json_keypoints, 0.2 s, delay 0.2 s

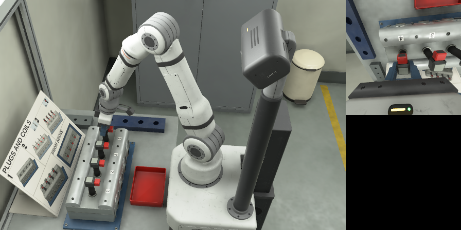R 449 -172 186, 22 0 -98, 1 100 0, 32. Base. Camera 131 856 1341, 3 -70 -71, -100 -7 2
{"arm": {"points": [423.3, -171.5, 302.8, 448.9, -197.6, 185.6, 449.4, -146.1, 185.6]}, "base": [0.0, 0.0, 0.000]}

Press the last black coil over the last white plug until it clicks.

{"arm": {"points": [423.9, -171.7, 295.0, 449.2, -181.9, 177.7, 449.4, -161.8, 177.7]}, "base": [0.1, 0.0, 0.000]}
